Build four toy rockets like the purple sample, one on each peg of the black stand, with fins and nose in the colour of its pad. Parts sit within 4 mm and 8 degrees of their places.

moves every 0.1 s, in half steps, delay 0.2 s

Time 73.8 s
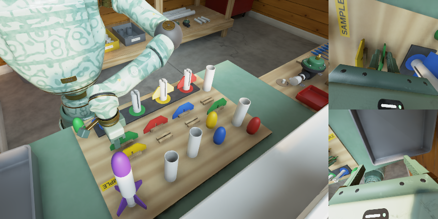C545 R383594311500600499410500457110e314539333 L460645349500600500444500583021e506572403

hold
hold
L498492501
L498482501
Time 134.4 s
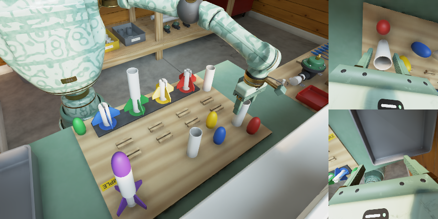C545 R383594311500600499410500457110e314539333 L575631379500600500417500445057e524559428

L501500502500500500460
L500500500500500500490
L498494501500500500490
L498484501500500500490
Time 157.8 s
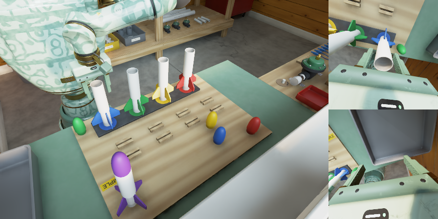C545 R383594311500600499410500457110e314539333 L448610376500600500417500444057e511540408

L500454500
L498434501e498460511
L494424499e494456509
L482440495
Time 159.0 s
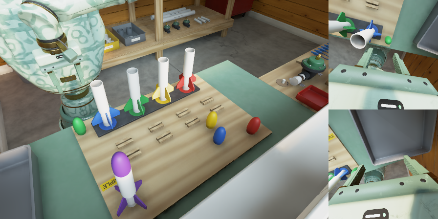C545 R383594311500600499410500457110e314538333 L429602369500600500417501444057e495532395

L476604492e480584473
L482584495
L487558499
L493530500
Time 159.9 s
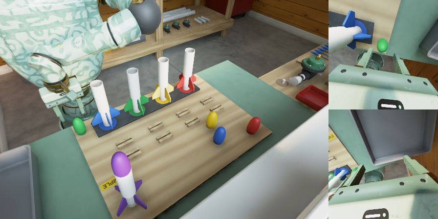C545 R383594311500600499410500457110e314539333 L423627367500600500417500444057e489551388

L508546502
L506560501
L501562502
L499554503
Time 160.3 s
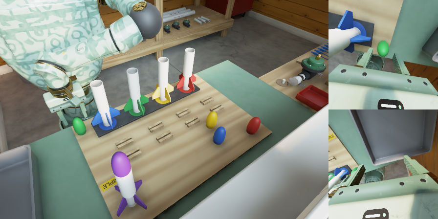C545 R383594311500600499410500457110e314539333 L424636367500600500417500444057e489557388

L501538502
L501520502
hold
hold
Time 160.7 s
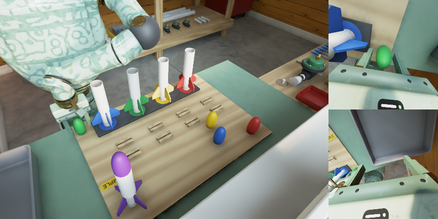C545 R383594311500600499410500457110e314539333 L424645367500600500417500444057e488563389

hold
L500500500500502500460
L500500500500502500460
L498498501500500500460
L498498501500500500490
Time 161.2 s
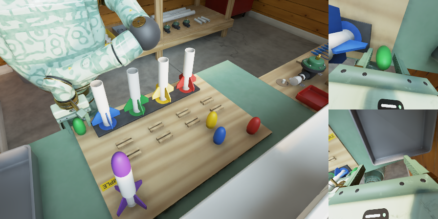C545 R383594311500600499410500457110e314539333 L424645367500600500417500445038e488563389

L500496500500500500490
L500488500500500500490
L501478502
L499472503
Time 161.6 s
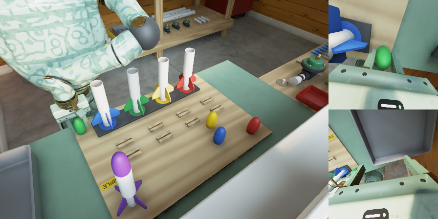C545 R383594311500600499410500457110e314539333 L424644367500600500417500445038e488563389

L500470500
L500482500
hold
hold
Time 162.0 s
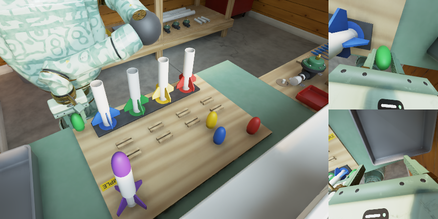C545 R383594311500600499410500457110e314539333 L424639367500600500417500445038e489559388

L500478500
L501454502
L509430506e517454508
L515412509e523440514
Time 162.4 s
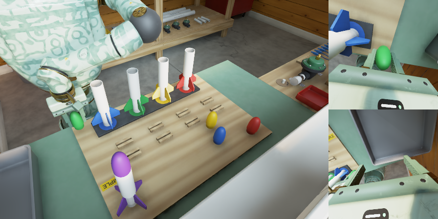C545 R383594311500600499410500457110e314539333 L424634367500600500417500445038e490555389

L524396511e526424521
L528384513e527416530
L530380516e527418538
L528384518
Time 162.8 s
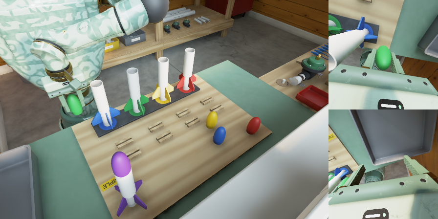C545 R383594311500600499410500457110e314539333 L429612369500600499417499445038e496539393

L526394514
L525408513
L531436515
L540462522
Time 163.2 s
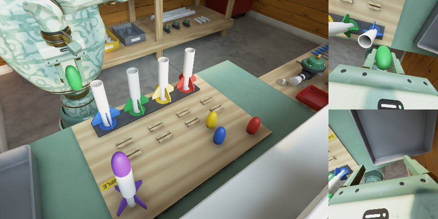C545 R383594311500600499410500457110e314539333 L435589372500600499416500445038e500524403

L561484532
L579498541e565518570
L596506549
L604510554502498499500
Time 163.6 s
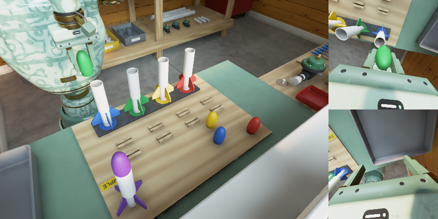C545 R383594311500600499410500457110e314539333 L448584378500600499416499445038e511523415

L599508553
L587508546502500499500
L568506535
L548504526
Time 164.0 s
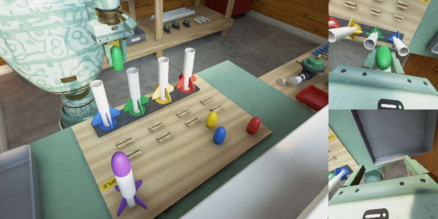C545 R383594311500600499410500457110e314539333 L470586389499600500417499445038e524530437

L525502513
L508500505
hold
hold
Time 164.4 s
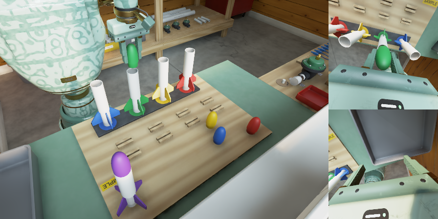C545 R383594311500600499410500457110e314539333 L476587392500600500417500445038e526532445

L494516506
L489530512
L490528511
L495522508
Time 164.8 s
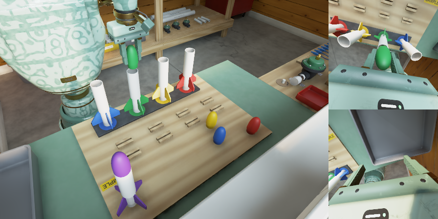C545 R383594311500600499410500457110e314539333 L475590393500600500417500445038e527534444

L499518503
L498514501
L498514501
L499516503
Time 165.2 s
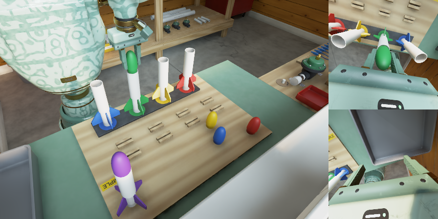C545 R383594311500600499410500457110e314539333 L475595394500600500417500445038e527536444

L501518502
L500516500
L500508500
hold
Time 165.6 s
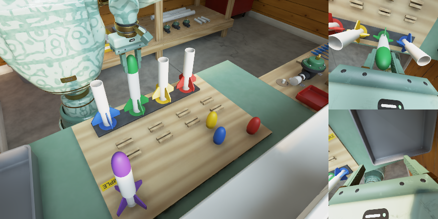C545 R383594311500600499410500457110e314539333 L475598394500600500417500445038e527538444

hold
L500508500500500500519
hold
hold
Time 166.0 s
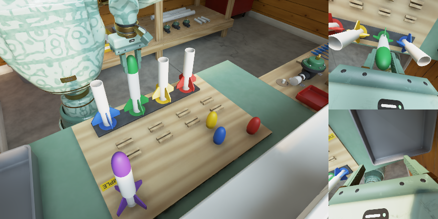C545 R383594311500600499410500457110e314539333 L475599394500600500417500445057e527538443

hold
L499494503
L501476502
L500456500
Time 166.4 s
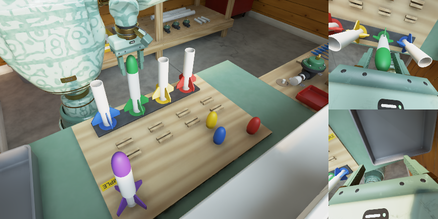C545 R383594311500600499410500457110e314539333 L475599394500600500417500445057e528539443

L500436500
L503426498
L515440493
L529462486
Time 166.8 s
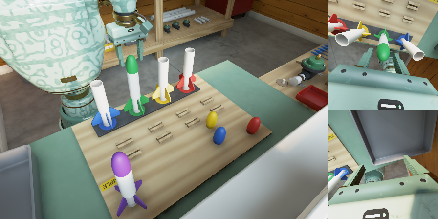C545 R383594311500600499410500457110e314539333 L476584394500600500417500445057e526532445

L548492478
L565520472
L580544465
L591558460
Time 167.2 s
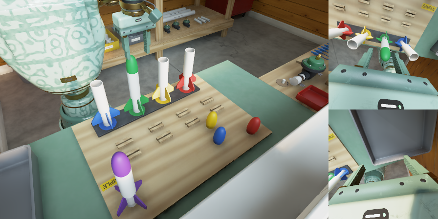C545 R383594311500600499410500457110e314539333 L485583389500600500417500445057e527533448

L597564459
L599564457
L599564457
L599564455
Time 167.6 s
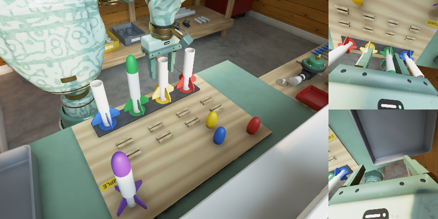C545 R383594311500600499410500457110e314539333 L506596379499600501417500445057e529542448

L599566455
L598566456
L598564456
L599562457
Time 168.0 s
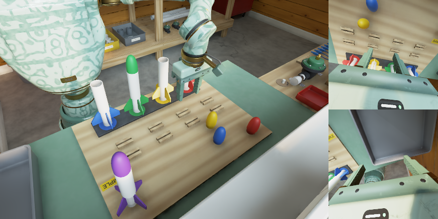C545 R383594311500600499410500457110e314539333 L527610369499600501417500444057e528550441

L591558460
L580552462
L562540471
L542528480498500497500
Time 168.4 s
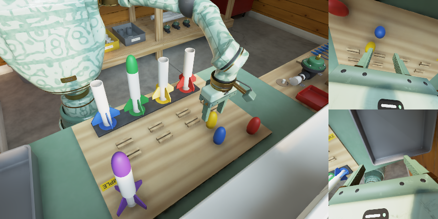C545 R383594311500600499410500457110e314539333 L547623360498600501417499444057e524558427

L521514489
L507504496
L502500499
hold
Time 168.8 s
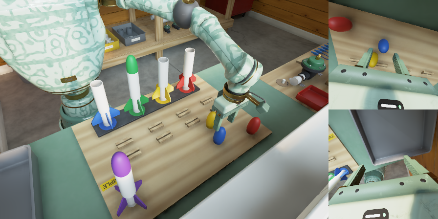C545 R383594311500600499410500457110e314539333 L553627357499600500417499444057e521561421

L500504500
L497522499
L496542500
L497558499
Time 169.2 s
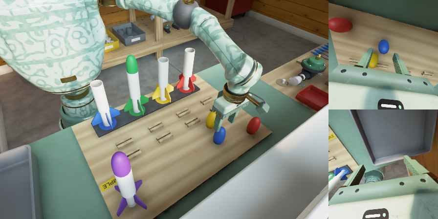C545 R383594311500600499410500457110e314539333 L553629357500600500417500444057e520562420

L500562500
L500552500
L499536503
L498518501
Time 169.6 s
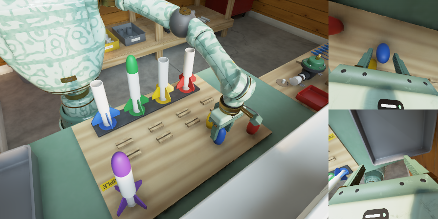C545 R383594311500600499410500457110e314539333 L552643357499600500417500444057e517569417

hold
hold
L500498500499500498460
L501500502499500498460
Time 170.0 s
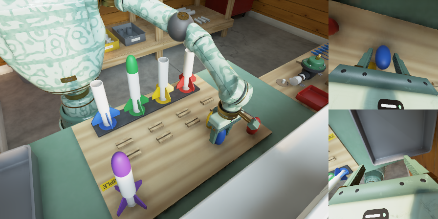C545 R383594311500600499410500457110e314539333 L552644357500600500417500444057e516570416

L501500502500500500460
L499500503500500500490
L498498501500500500490
L500488500500500500490
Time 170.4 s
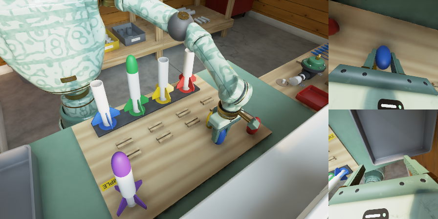C545 R383594311500600499410500457110e314539333 L552644357500600500417500444038e517570417

L500478500
L498470501
L498470501
L500480500
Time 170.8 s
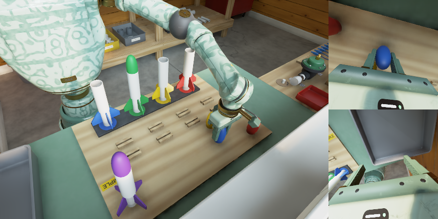C545 R383594311500600499410500457110e314539333 L552640357500600499417500444038e518568419

hold
hold
hold
L482488505
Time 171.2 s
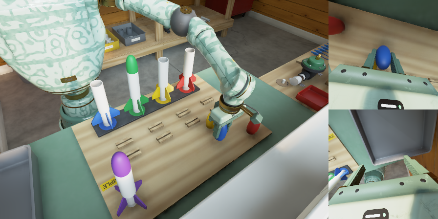C545 R383594311500600499410500457110e314539333 L552638356500600500417500444038e519567419

L459476507
L438462511e527466542
L418452513501500502500
L400444515
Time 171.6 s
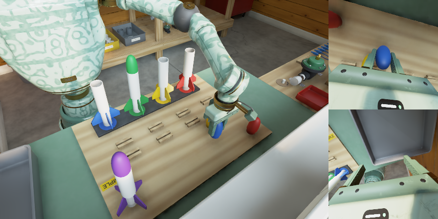C545 R383594311500600499410500457110e314539333 L544634358501600499417500444038e523562426

L391440516
L389438520
L388438518
L387438516
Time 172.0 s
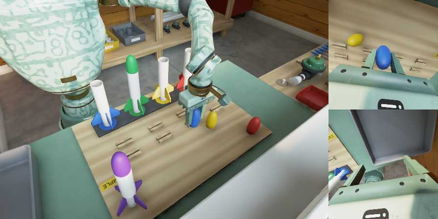C545 R383594311500600499410500457110e314539333 L522621362501600499417500444038e526555434

L387436516
L388436518
L389436517
L388438515
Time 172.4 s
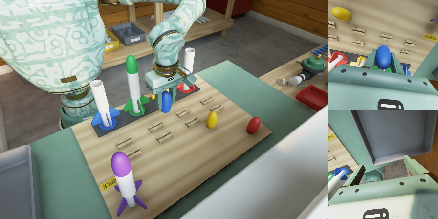C545 R383594311500600499410500457110e314539333 L497607366501600499417500444038e526547433

L387436516
L387436516
L389438517
L396450515
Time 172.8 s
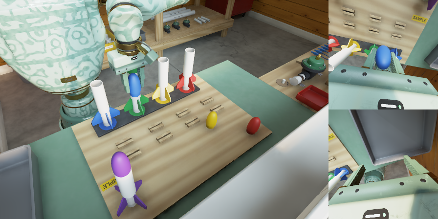C545 R383594311500600499410500457110e314539333 L473594370501600500417501444038e521535424

L404466514
L422482512
L443494508
L470498505499500503500
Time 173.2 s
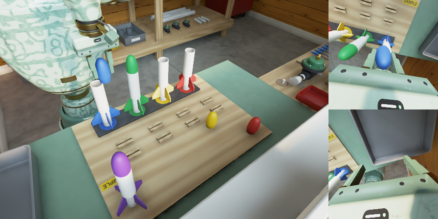C545 R383594311500600499410500457110e314539333 L453587373501600500417501444038e512525415

hold
hold
hold
L493514507
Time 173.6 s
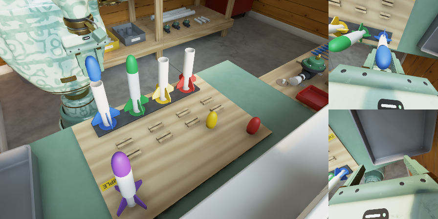C545 R383594311500600499410500457110e314539333 L450587374500600500417500444038e510525413

L489528512
L490528511
L495522508
L499516503
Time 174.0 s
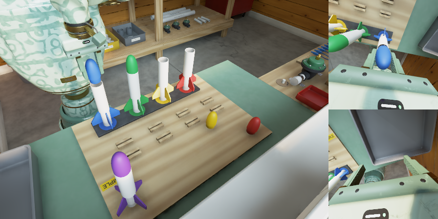C545 R383594311500600499410500457110e314539333 L448591376500600500417500444038e510527412

L499512503
L499514503
L500518500
L500518500
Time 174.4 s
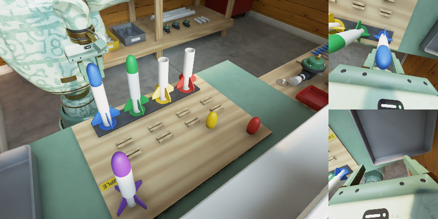C545 R383594311500600499410500457110e314539333 L448595376500600500417500444038e511529411

L500514500
L499508503
hold
hold
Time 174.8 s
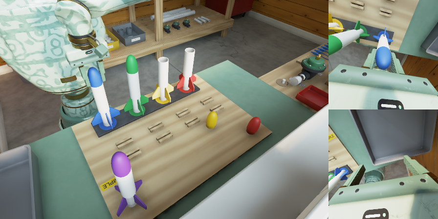C545 R383594311500600499410500457110e314539333 L448597376500600500417500444038e511531410

hold
L500506500500500500519
hold
hold
hold
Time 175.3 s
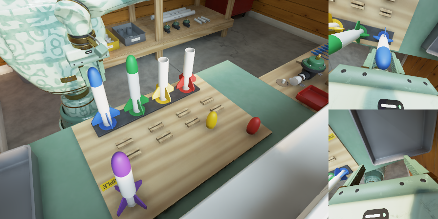C545 R383594311500600499410500457110e314539333 L448598376501600500417500445057e511531410

L499486503
L498466501
L500446500
L503428501
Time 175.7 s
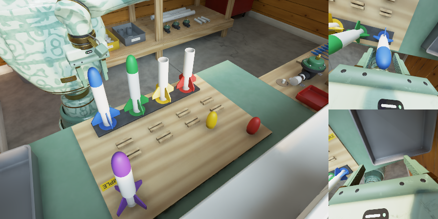C545 R383594311500600499410500457110e314539333 L448595376500600500417500444057e510529411

L510430501
L524446501
L546472501
L569496500
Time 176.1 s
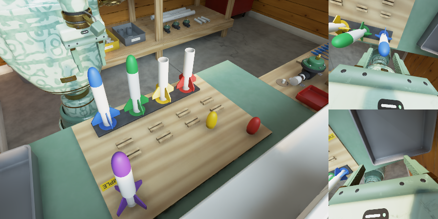C545 R383594311500600499410500457110e314539333 L451581376500600500417500445057e511521416

L589522502
L602542503
L606554502
L608558501e539564556
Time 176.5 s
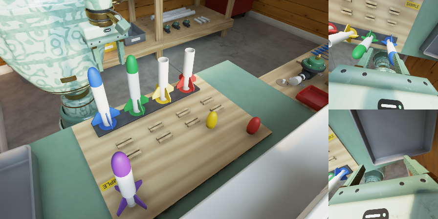C545 R383594311500600499410500457110e314539333 L469585376500600500417500445057e520528428

L609558503
L609558503
L609558503
L609558503
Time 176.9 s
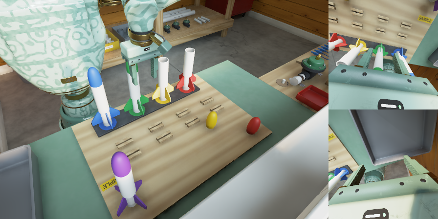C545 R383594311500600499410500457110e314539333 L493598376500600500417500444057e527541440

L608558501
L610558500
L610558500
L609558503
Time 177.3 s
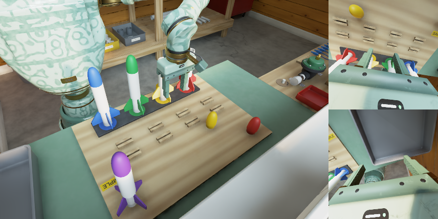C545 R383594311500600499410500457110e314539333 L517610375499600500417500444057e529549447

L604554502
L595550500
L578542499
L559530500
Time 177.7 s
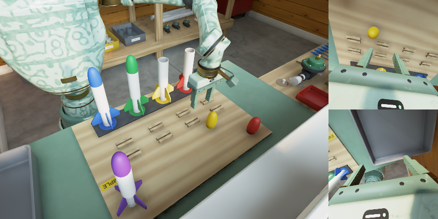C545 R383594311500600499410500457110e314539333 L542624376499600500417499444057e529555446

L535516499
L513506499
hold
hold
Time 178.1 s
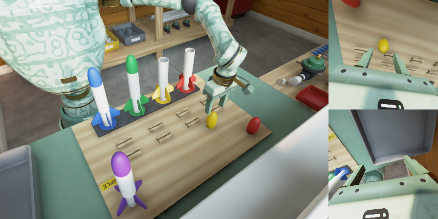C545 R383594311500600499410500457110e314539333 L549627375500600500417500444057e529558444

hold
L498522501
L497546499
L498560501
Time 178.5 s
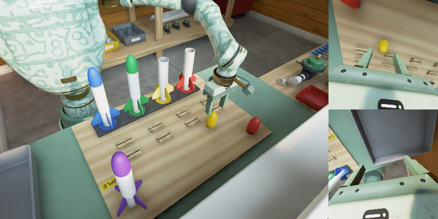C545 R383594311500600499410500457110e314539333 L549629375500600500417500444057e529559444

L500560500
L498550501
L498538501
L500520500
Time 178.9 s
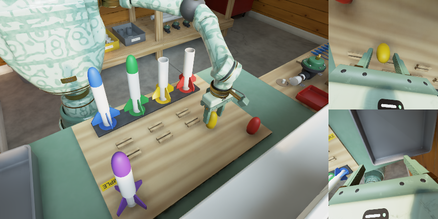C545 R383594311500600499410500457110e314539333 L548642375500600500417500444057e528564441

hold
hold
hold
hold
L498498501502500499460
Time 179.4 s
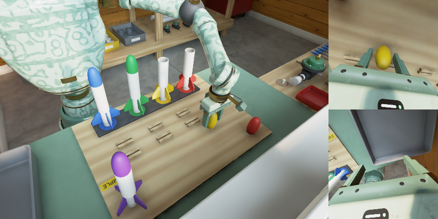C545 R383594311500600499410500457110e314539333 L548644375500600500417500444057e527566440

L498498501502500499460
L500498500500500500460
L501498502500500500490
L499498503500500500490
L498488501500500500490
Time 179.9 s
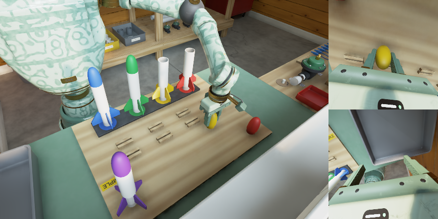C545 R383594311500600499410500457110e314539333 L548644375500600500417500444038e527565440

L500478500e501484502
L500470500
L500470500
L498482501
